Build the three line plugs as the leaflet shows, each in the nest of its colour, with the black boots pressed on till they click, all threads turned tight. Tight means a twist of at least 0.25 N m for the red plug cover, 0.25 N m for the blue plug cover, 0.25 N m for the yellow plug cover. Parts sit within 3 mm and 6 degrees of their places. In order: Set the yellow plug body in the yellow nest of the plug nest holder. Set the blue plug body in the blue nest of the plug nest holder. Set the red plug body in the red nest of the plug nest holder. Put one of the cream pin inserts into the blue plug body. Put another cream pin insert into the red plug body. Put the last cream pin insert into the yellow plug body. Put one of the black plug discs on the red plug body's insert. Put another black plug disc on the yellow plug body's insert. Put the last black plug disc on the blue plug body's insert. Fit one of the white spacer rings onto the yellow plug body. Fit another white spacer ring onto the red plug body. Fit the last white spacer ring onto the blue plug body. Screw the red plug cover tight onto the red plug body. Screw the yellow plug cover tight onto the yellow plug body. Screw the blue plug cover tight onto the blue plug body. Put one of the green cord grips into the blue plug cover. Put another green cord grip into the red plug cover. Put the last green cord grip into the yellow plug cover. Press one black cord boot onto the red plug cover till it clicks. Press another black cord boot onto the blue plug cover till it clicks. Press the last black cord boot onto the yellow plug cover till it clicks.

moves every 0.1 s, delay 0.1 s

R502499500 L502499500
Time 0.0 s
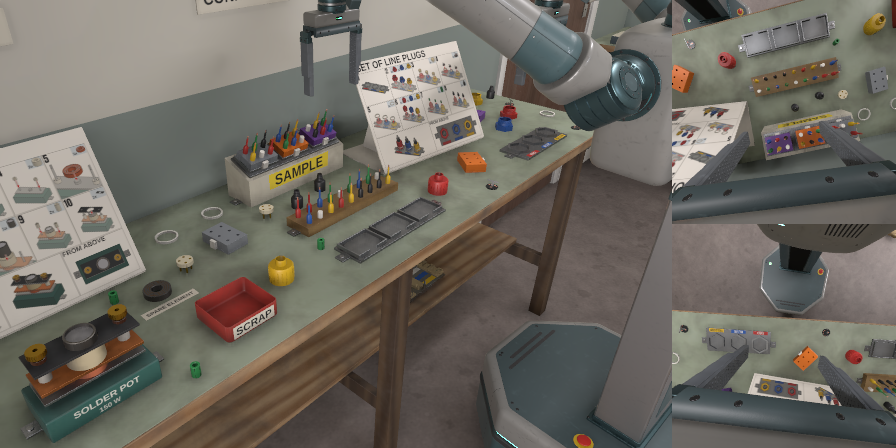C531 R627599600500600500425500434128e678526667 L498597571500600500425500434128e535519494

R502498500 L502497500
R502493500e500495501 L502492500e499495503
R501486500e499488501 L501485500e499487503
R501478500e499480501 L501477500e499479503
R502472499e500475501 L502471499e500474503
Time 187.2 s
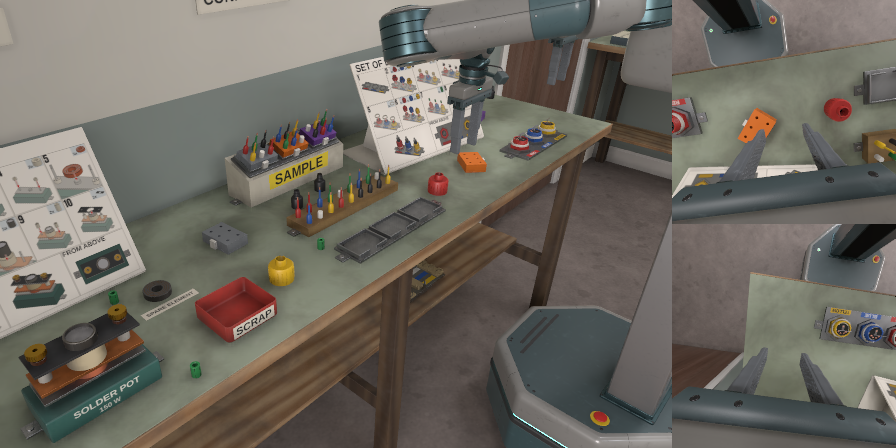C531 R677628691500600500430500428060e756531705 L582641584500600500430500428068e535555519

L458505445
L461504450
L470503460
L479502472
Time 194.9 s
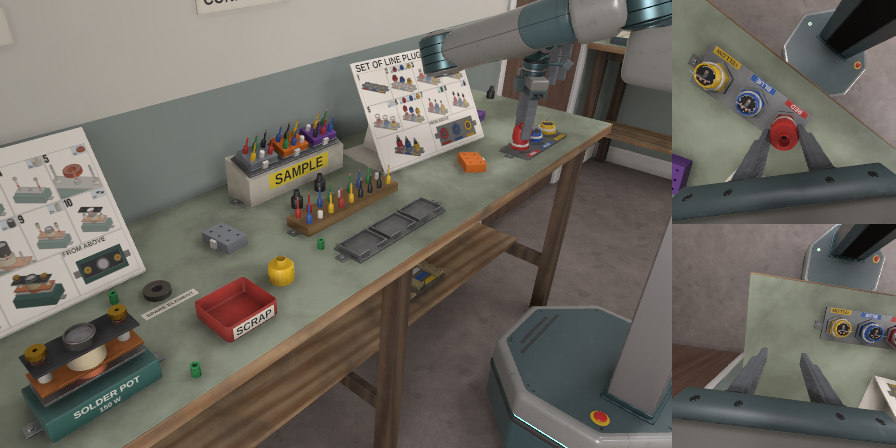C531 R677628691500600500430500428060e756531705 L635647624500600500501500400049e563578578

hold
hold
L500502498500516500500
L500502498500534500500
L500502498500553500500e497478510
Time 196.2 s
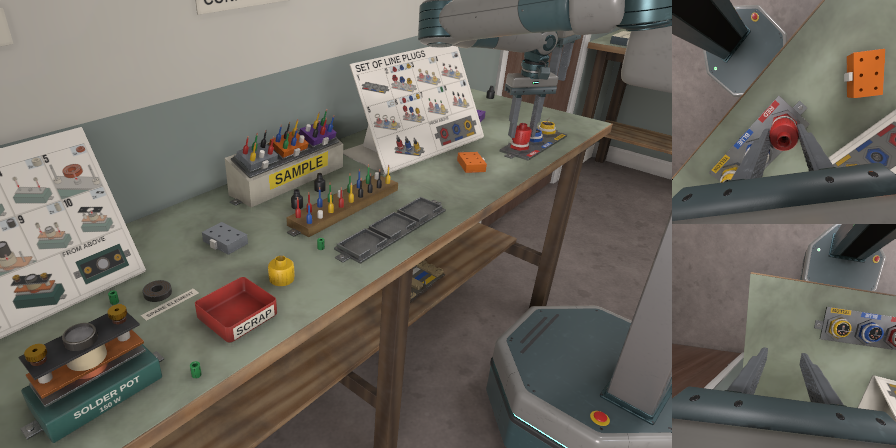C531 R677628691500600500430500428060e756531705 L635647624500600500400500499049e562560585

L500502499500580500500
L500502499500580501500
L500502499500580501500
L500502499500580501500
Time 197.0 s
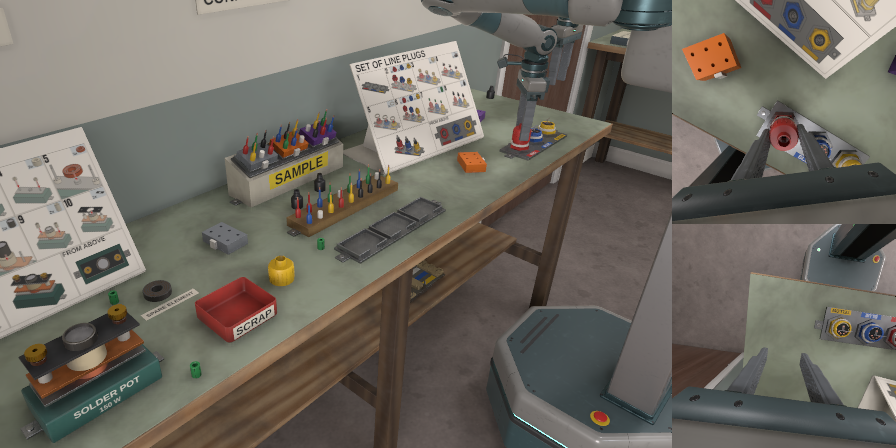C531 R677628691500600500430500428060e756531705 L635648624500600500508500600049e565543592

L500501499500580501500
L500501499500580500500
L500501499500580500500
L500501499500580500500
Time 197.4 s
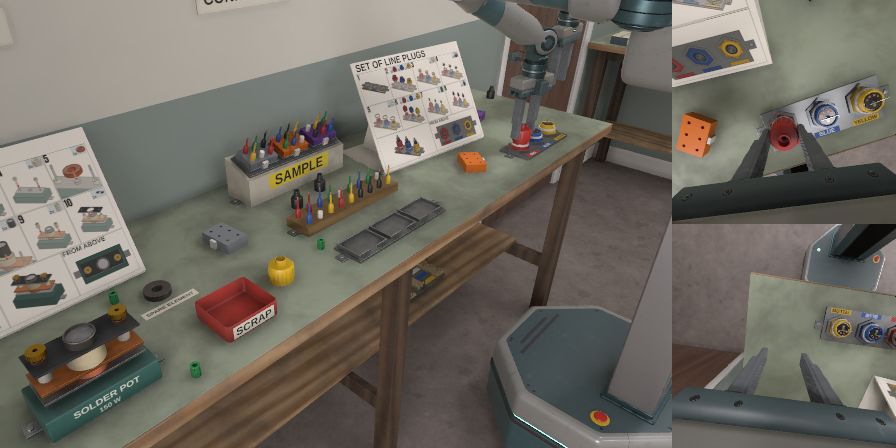C531 R677628691500600500430500428060e756531705 L635648624500600500588500548049e568535596

L500501499500580500500e516479512
L500501499500580500500
L500501499500579500500
L500501499500572500500
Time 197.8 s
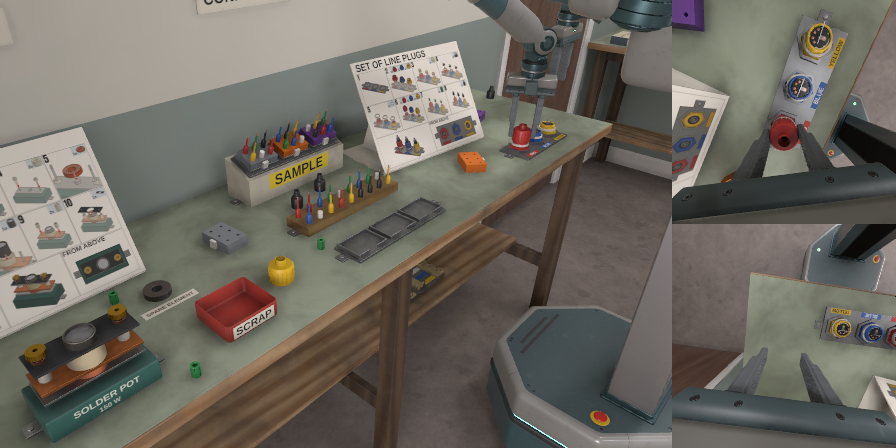C531 R677628691500600500430500428060e756531705 L635648624500600500596500473049e572528599

L500501499500561500500
L501501499500541500500
L501501499500523500511
hold
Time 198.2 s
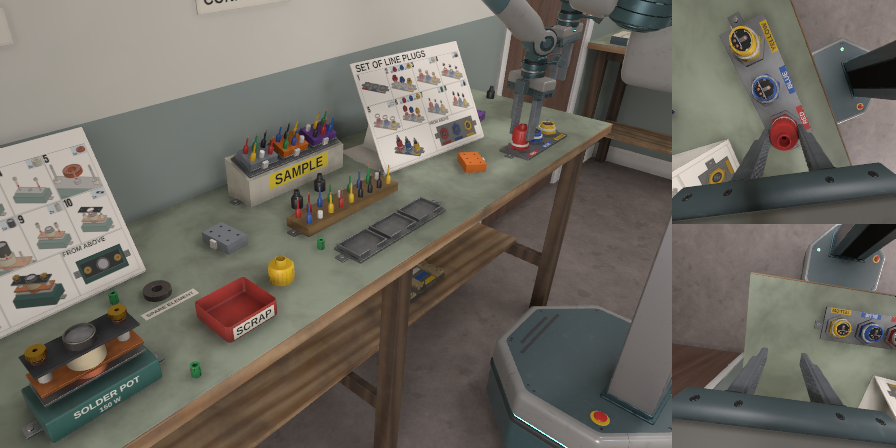C531 R677628691500600500430500428060e756531705 L635648624500600500547500411049e576524601

hold
L500500499
L500499499501498500500
L500499498501484500500
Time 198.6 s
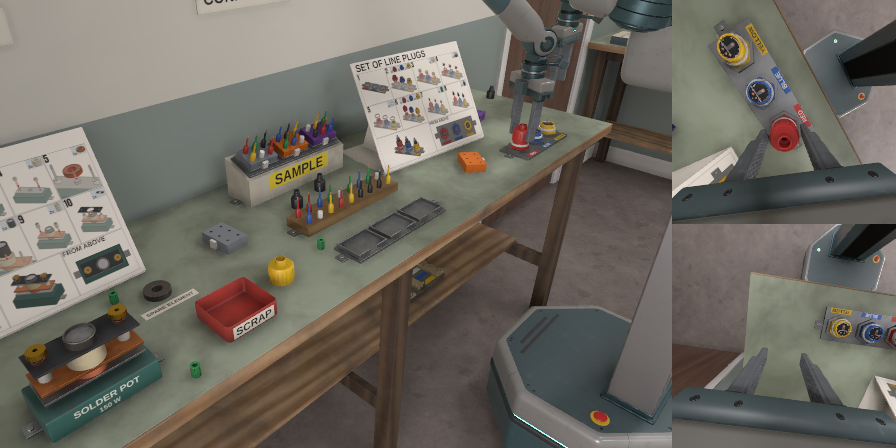C531 R677628691500600500430500428060e756531705 L635648624500600499539499408060e576524601

L500499498501467500500e495507497
L500499498500449500500
L499499499500435500500
L500499499500427500500
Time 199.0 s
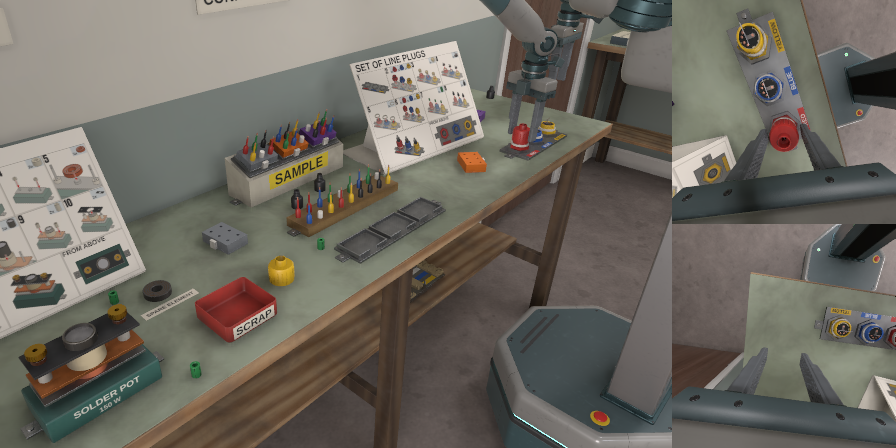C531 R677628691500600500430500428060e756531705 L635648624500600500564500423060e575525600

L500499499500424500500
L500500498500423500500e489519492
L500499499501422500500
L500499499501422501500
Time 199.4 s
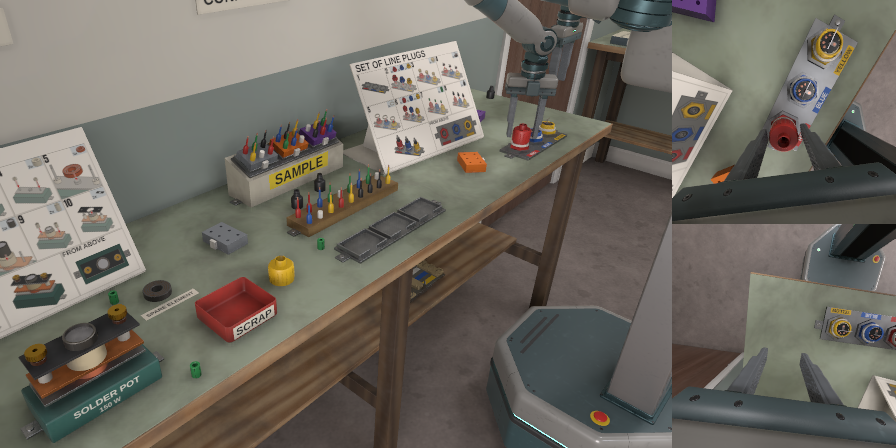C531 R677628691500600500430500428060e756531705 L635648624500600499600500494060e570532597

L500499499501422501500
L500500498500422500500
L500500498500422500500e490522490
L499499499501422500500
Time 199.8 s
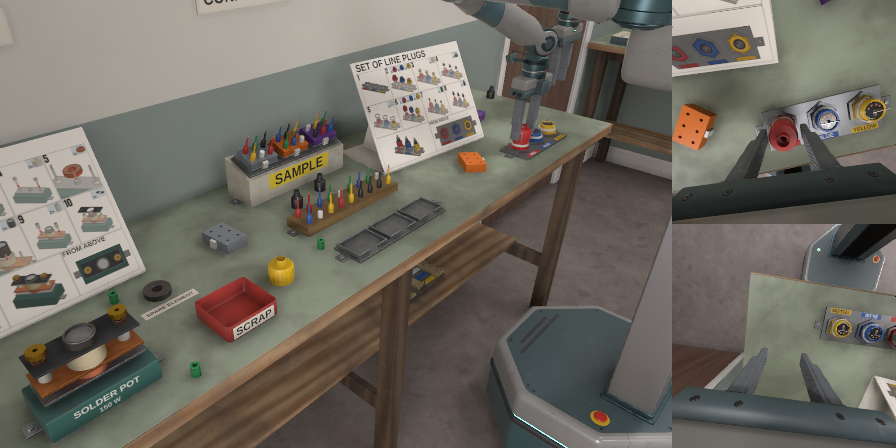C531 R677628691500600500430500428060e756531705 L635648624500600500576500565060e567539595

L500499499501422500500
L500499499501422500500
L500499498500422500500
L500499498500423500500e496525491
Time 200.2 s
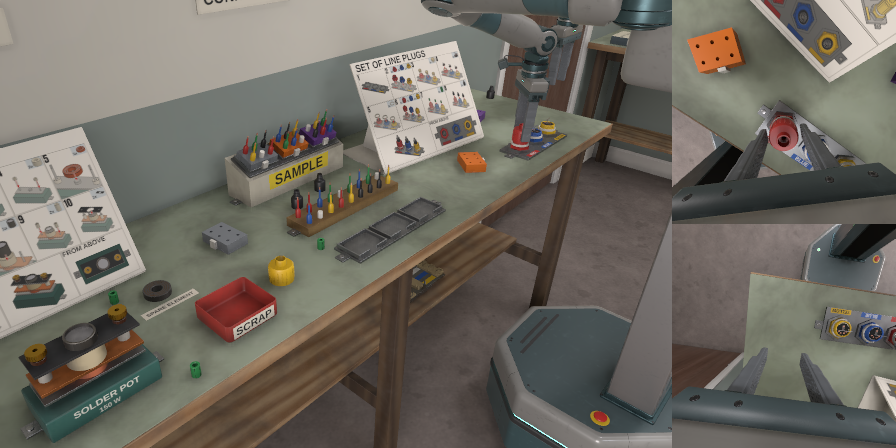C531 R677628691500600500430500428060e756531705 L635648624500600500488500599060e564546591

L500499499500423500500
L500499499500422500500
L500499498500422500500e498526490
L500499498500422500500
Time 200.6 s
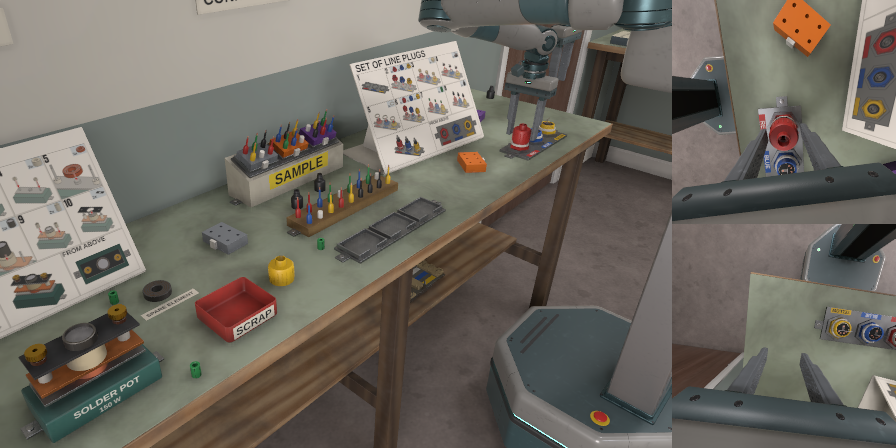C531 R677628691500600500430500428060e756531705 L635648624500600500417500555060e562554588

L500500498501422500500
L500500499501422500500e500528489
L500499499500422501500
L500499499500422501500
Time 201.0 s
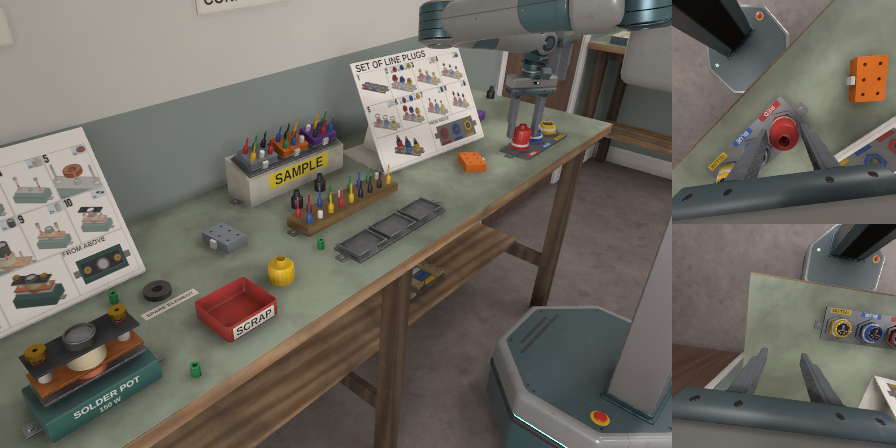C531 R677628691500600500430500428060e756531705 L635648624500600500404500472060e562563584

L500499498500424500500e503528489
L500500498501430500500
L500499498501441500500
L500499499501460500500
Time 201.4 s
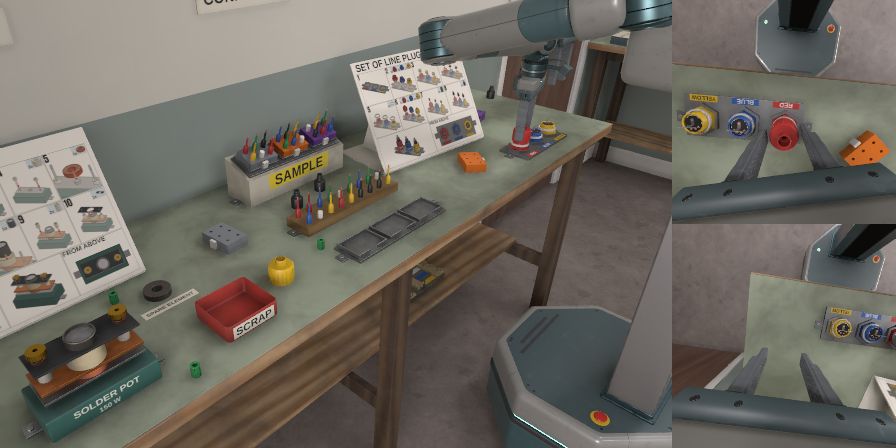C531 R677628691500600500430500428060e756531705 L635648624500600499458499409060e562572580

hold
hold
hold
hold
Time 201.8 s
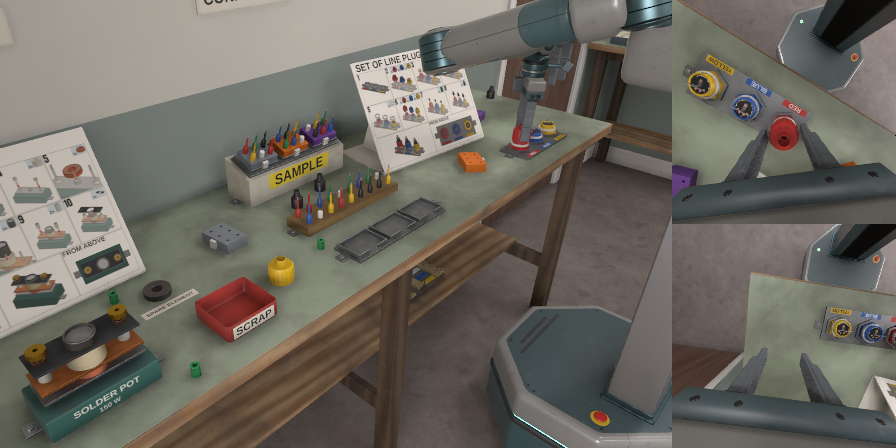C531 R677628691500600500430500428060e756531705 L635647624500600500490500400060e563577578

hold
L500500498500500500482
hold
hold
hold
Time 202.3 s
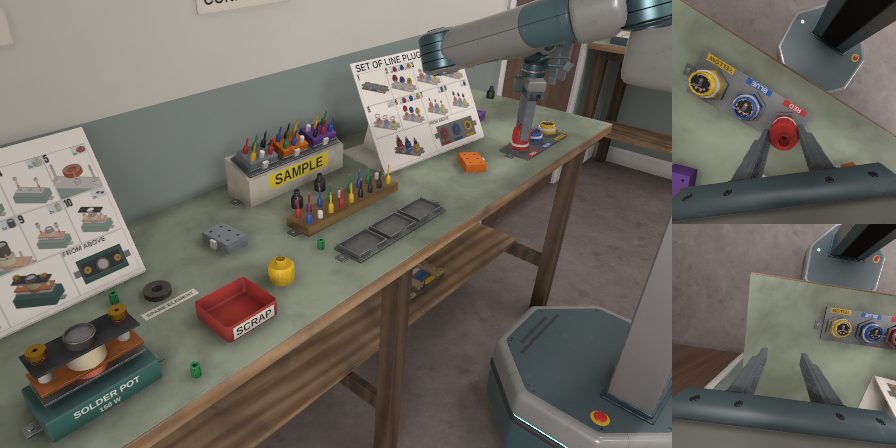C531 R677628691500600500430500428060e756531705 L635648624500600500492500400049e563577578

L500500499500509500500
L500500499500525500504
L500500499500544500500e497479509
L500500499500560500500
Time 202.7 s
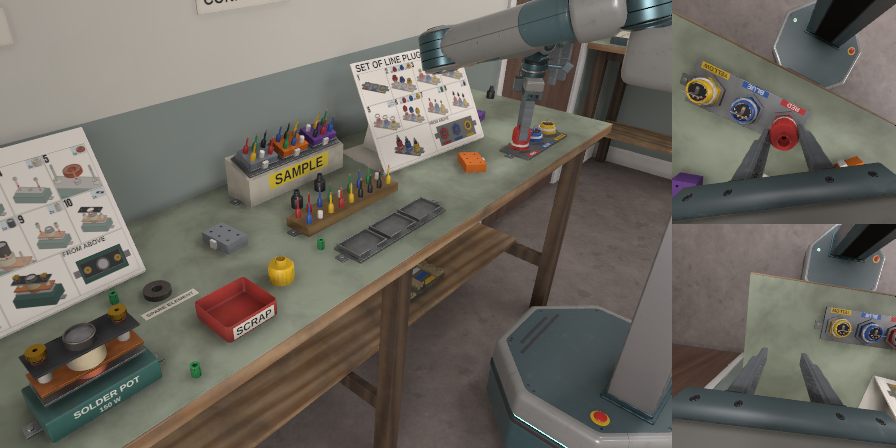C531 R677628691500600500430500428060e756531705 L635648624500600500477500403049e563576579

L500500499500571500500
L500500499500577500500
L500500499500579500500e500470513
L500500499500580500500
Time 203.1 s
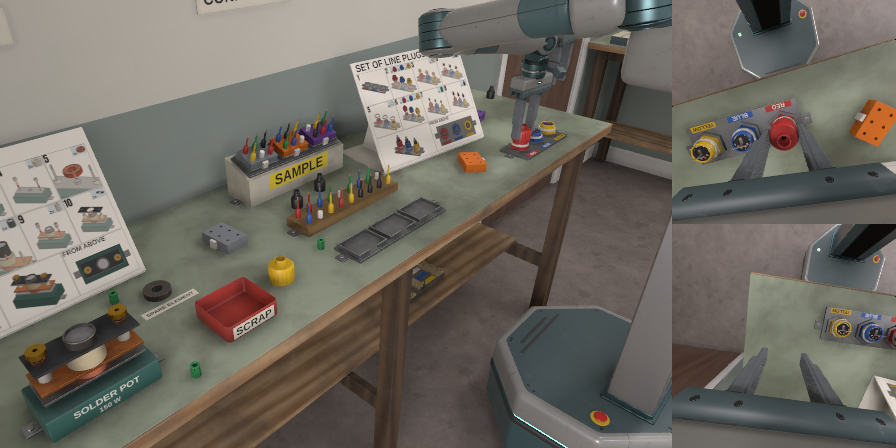C531 R677628691500600500430500428060e756531705 L635648624500600500415500447049e562567582

L500500499500580501500
L500500499500580501500
L500500499500580501500e504471513
L500500499500580500500
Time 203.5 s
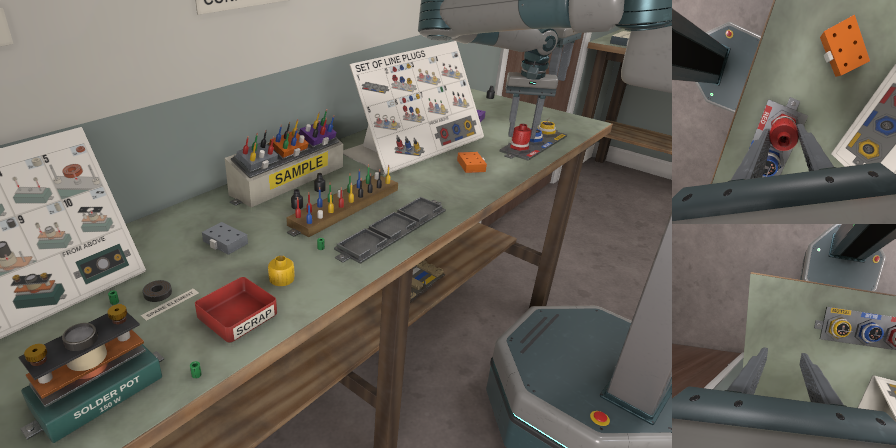C531 R677628691500600500430500428060e756531705 L635648624500600500406500533049e562558586

L500500499500580500500
L500500499500580500500
L500500499500580501500
L500500499500579501500e508474512
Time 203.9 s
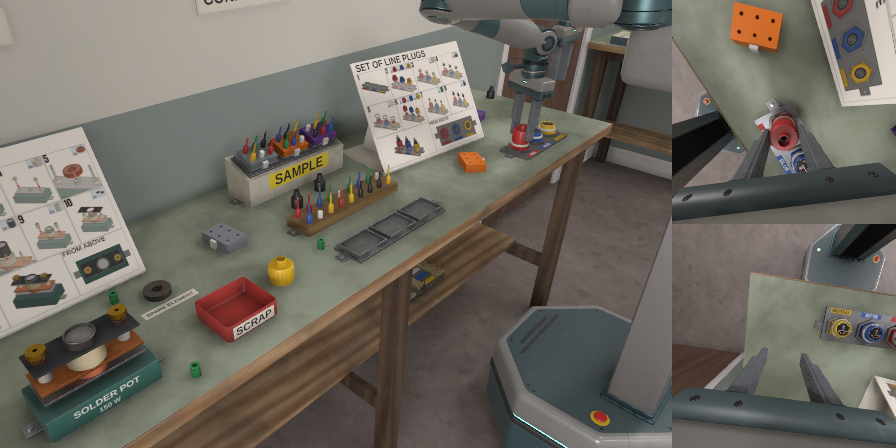C531 R677628691500600500430500428060e756531705 L635648624500600500466500594049e563549590

L500500499500578500500
L500500499500577500500
L500500499500576500500
L500500499500576500500
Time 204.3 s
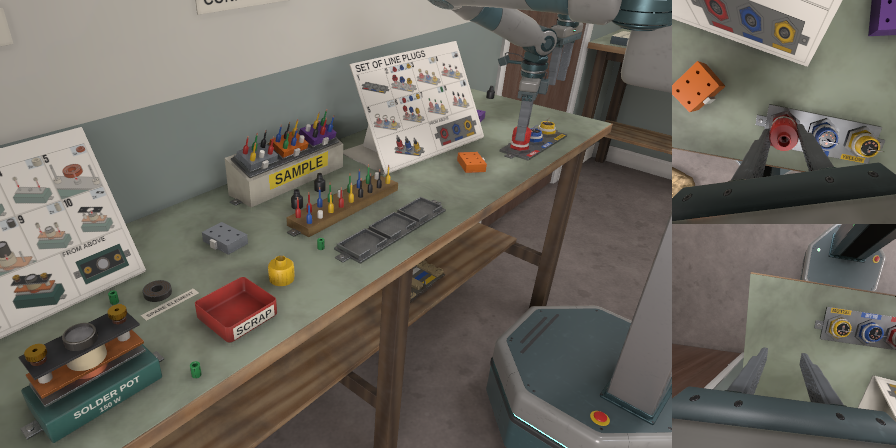C531 R677628691500600500430500428060e756531705 L635648624500600500550500586049e566541593

L501500499500576500500e513477512
L500500499500576500500
L500500499500577500500
L500500499500577500500
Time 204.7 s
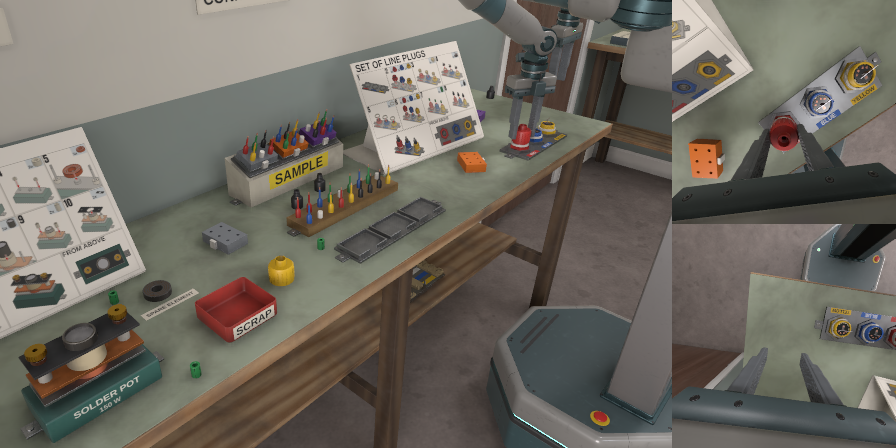C531 R677628691500600500430500428060e756531705 L635648624500600500598500519049e569534596

L500500499500575500500
L500500499500569500500
L500500499500559500500e512485508
L500500499500540500500
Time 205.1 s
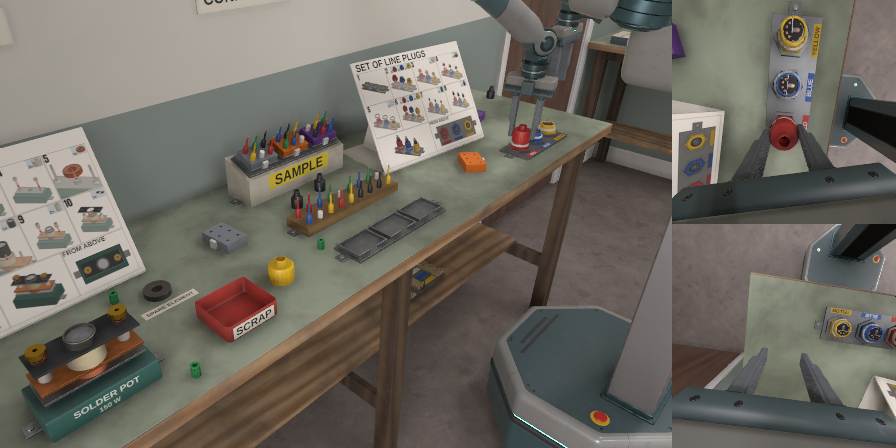C531 R677628691500600500430500428060e756531705 L635648624500600499581500442049e573528599

L500500499501522500511
hold
hold
L500499499500501500500
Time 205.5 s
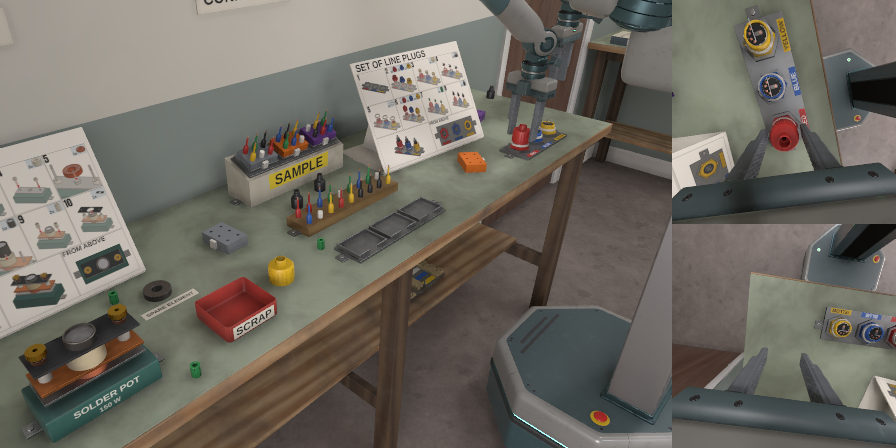C531 R677628691500600500430500428060e756531705 L635648624500600500563500422060e575525600

L500499499500498500500
L500499499500484500500
L500499499500466500500e492513495
L501499498500448500500e476540483
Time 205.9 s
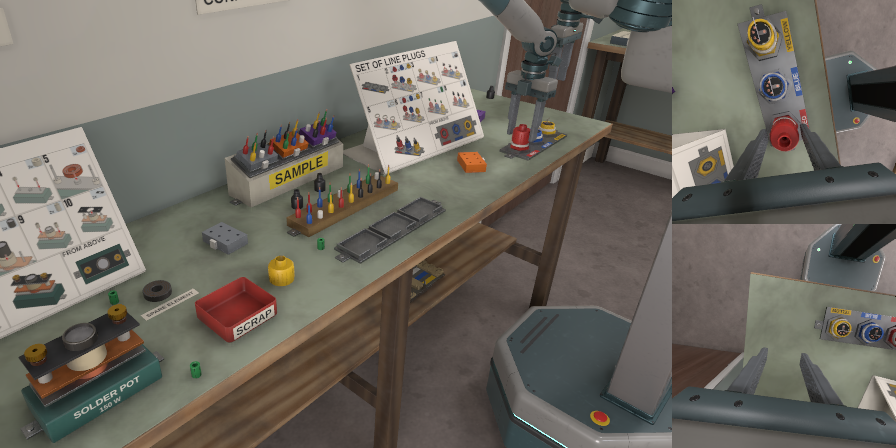C531 R677628691500600500430500428060e756531705 L635648624500600500569500428060e575525600

L500499498500436500500e474551479
L499500498500428500500
L499500499501425501500
L500499499501423501500
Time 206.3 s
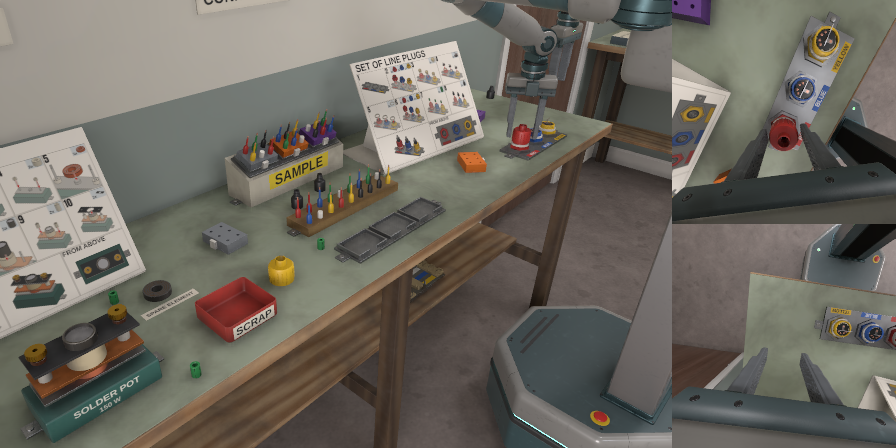C531 R677628691500600500430500428060e756531705 L635648624500600500599500490060e568537595

L501499499501422501500
L500499499501421500500
L500500498501420500500
L499500498501420500500
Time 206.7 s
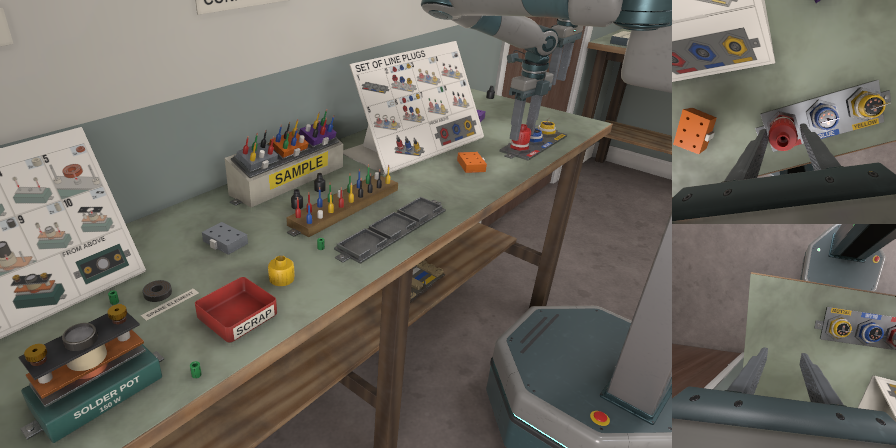C531 R678628691500600500430500428060e756531705 L635648624500600500572500570060e564547591

L500499498500420500500
L500499499500420500500e496526489
L500499499500420500500
L500500499501420500500
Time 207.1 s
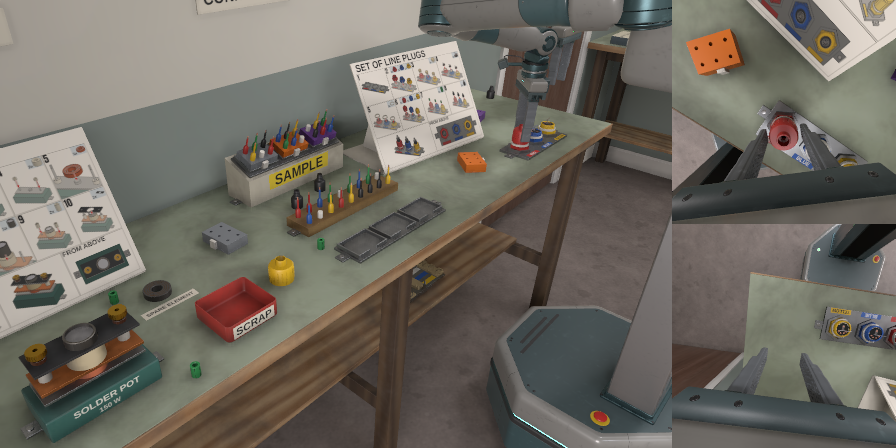C531 R677628691500600500430500428060e756531705 L635648624500600500490500600060e562556587

L500500498501420500500
L500499498501420500500e500529488
L500499498500420500500
L500499499500420500500
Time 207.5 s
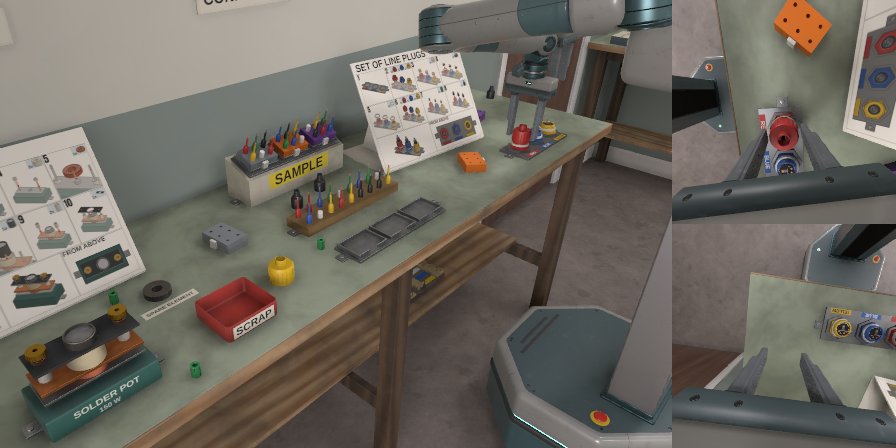C531 R677628691500600500430500428060e756531705 L635648624500600500416500555060e562565583

L500500499500420500500e504528490
L500500499500423501500e503520493
L500499498500427500500
L500499498501429500500
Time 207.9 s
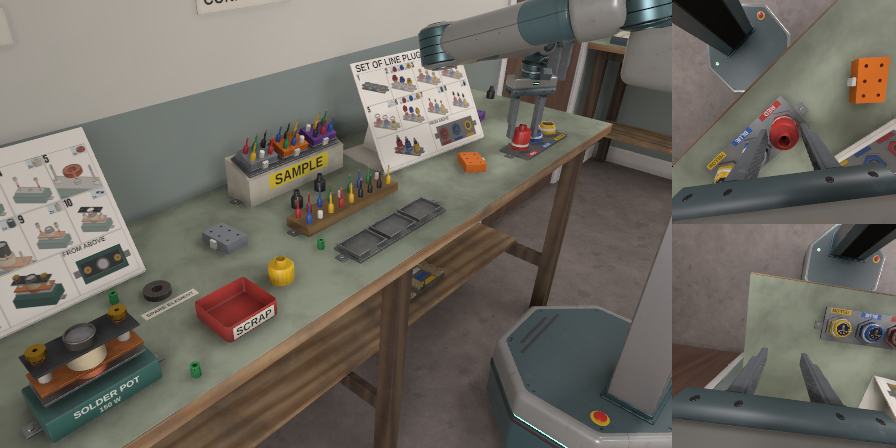C531 R677628691500600500430500428060e756531705 L635648624500600500402500480060e563574580

L500499498501427500500e506527489
L500500499501427500500
L500499499500433500500
L500499499500447500500
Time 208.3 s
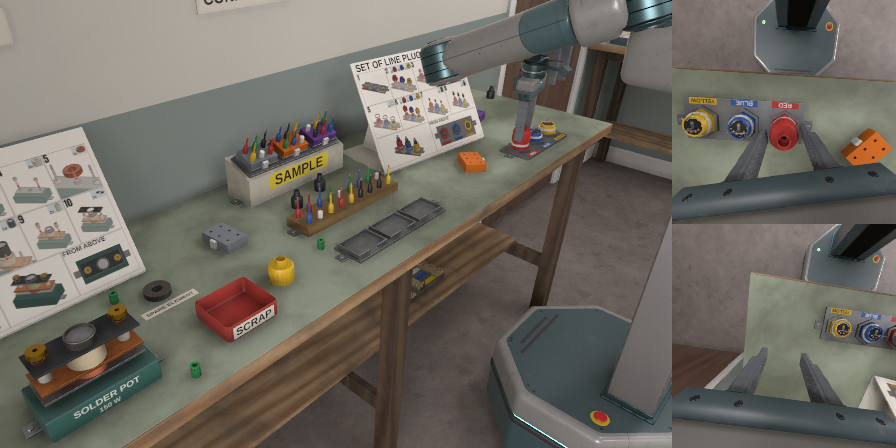C531 R677628691500600500430500428060e756531705 L635648624500600500447500415060e564582576

L500499499500467501500
hold
hold
hold
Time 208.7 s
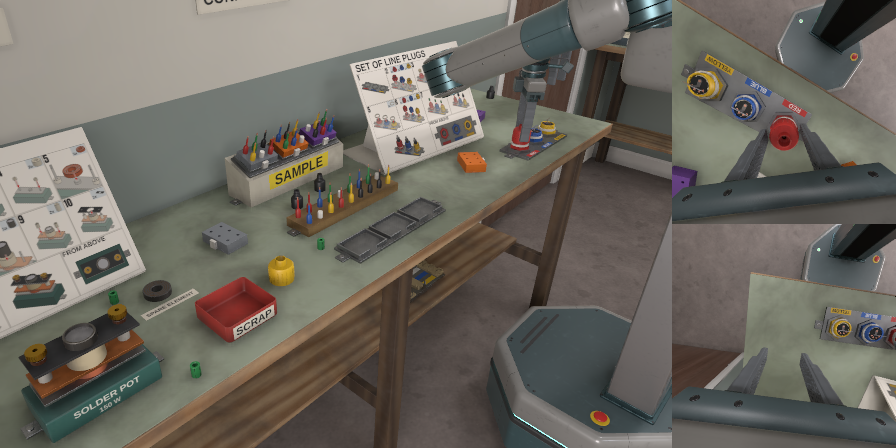C531 R677628691500600500430500428060e756531705 L635648624500600500491500400060e567588574

hold
L500499498500500500482
hold
hold
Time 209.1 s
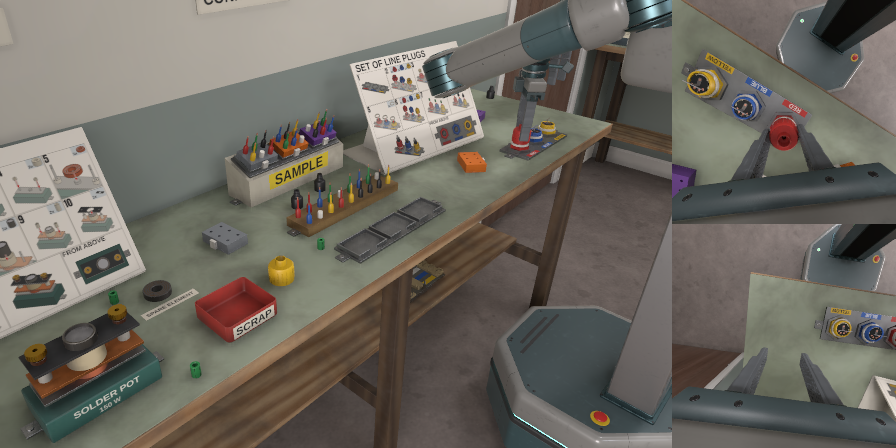C531 R677628691500600500430500428060e756531705 L635648624499600500492500400049e567588574

hold
L500499499500502500500
L500500499500515500504e496491503
L500500499500532499500
L500500499500551499500
L500500499500565500500
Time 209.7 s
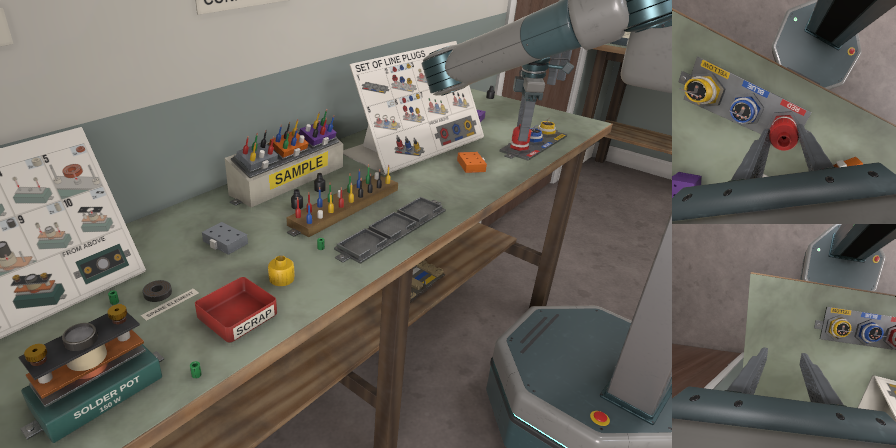C531 R677628691500600500430500428060e756531705 L635648624500600500478500402049e566586575

L501500499500574500500e492467513
L500500499500578500500
L500500499499580500500
L500500499499580500500
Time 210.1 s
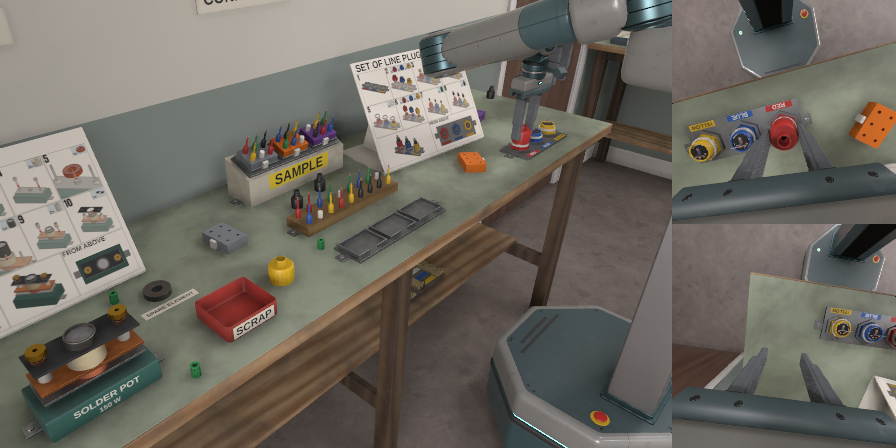C531 R677628691500600500430500428060e756531705 L635648624500600500423500436049e563576579

L500500499500580500500
L500500499500580500500e498469513
L500500499500580500500
L500500499500580500500
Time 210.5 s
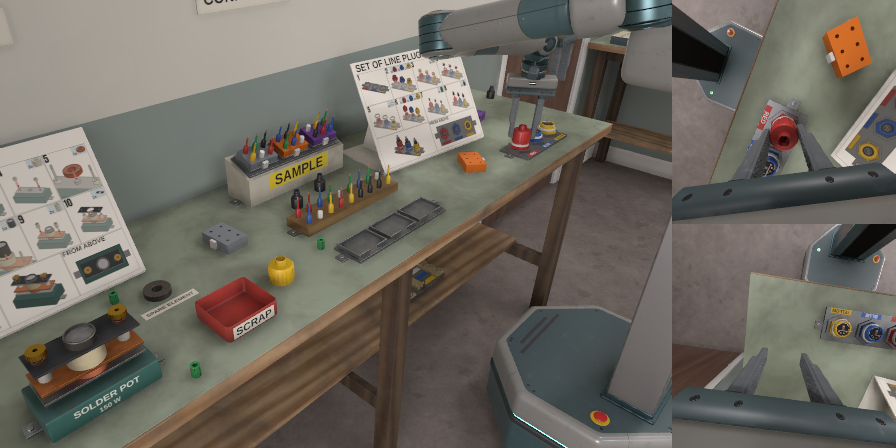C531 R677628691500600500430500428060e756531705 L635648624500600500405500531049e562567582

L500500499500580500500
L500500499500580501500
L500500499500581501500e505470514
L500500499500581501500
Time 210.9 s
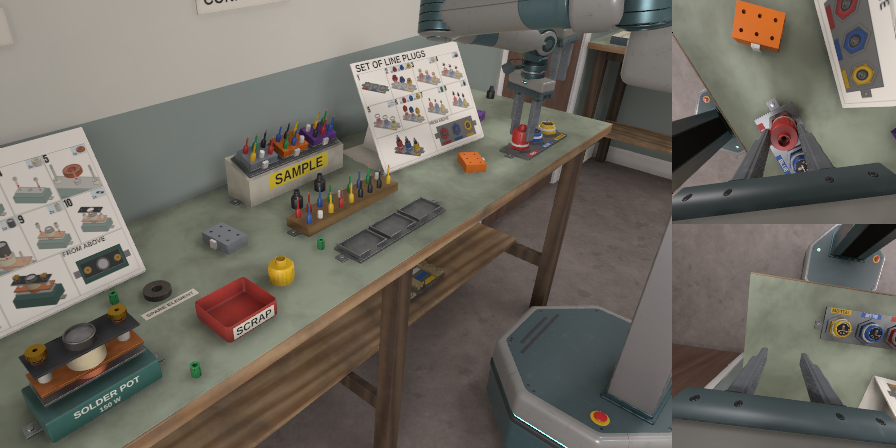C531 R677628691500600500430500428060e756531705 L635648624500600500454500589049e562557586

L500500499500580500500
L500500499500580500500
L500500499500580500500
L500500499500580501500
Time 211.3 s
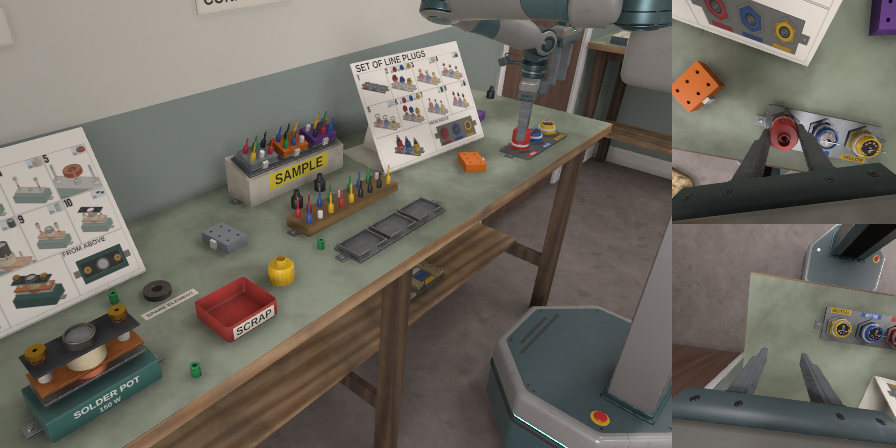C531 R677628691500600500430500428060e756531705 L635648624500600500551500586049e564548590

L500500499500579501500e511475513
L500500499500578500500
L500500499500577500500
L500500499500577500500
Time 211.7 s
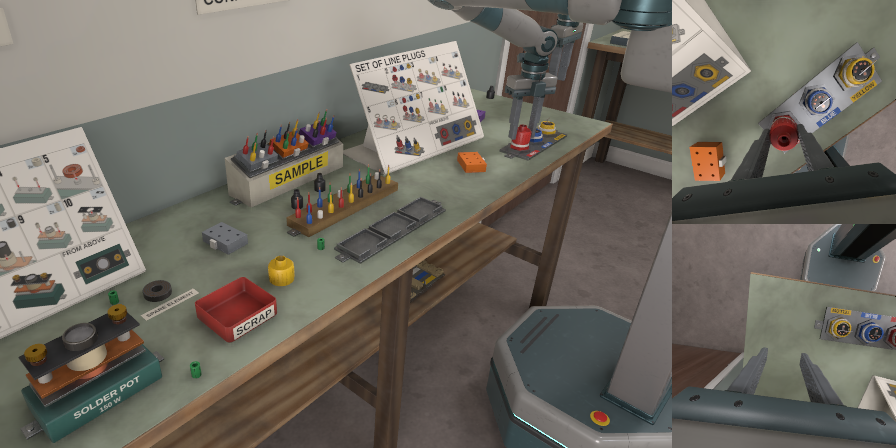C531 R677628691500600500430500428060e756531705 L635648624500600499599500515049e566540594

L500500499501571500500
L500500499500564500500
L500500500500546500500
L500500500500527500511
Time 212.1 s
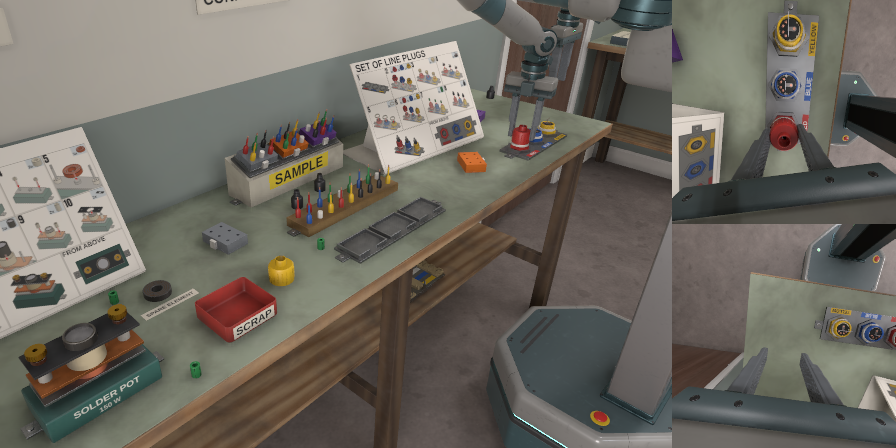C531 R677628691500600500430500428060e756531705 L635648624500600500584500446049e569534597

L500500499501512500500
L500499499
hold
hold
